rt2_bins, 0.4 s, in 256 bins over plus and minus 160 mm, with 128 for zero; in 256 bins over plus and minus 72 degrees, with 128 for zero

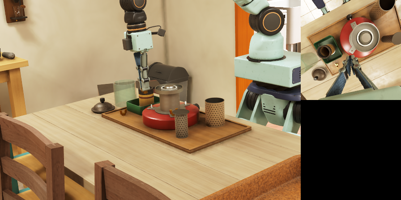R 571 -74 132, -3 6 -100, 21 98 6, 3. Base. Camera 1494 1187 547, -57 -77 -29, -79 61 -7

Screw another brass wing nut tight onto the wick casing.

0 126 133 127 129 127 144 255 128 128 128
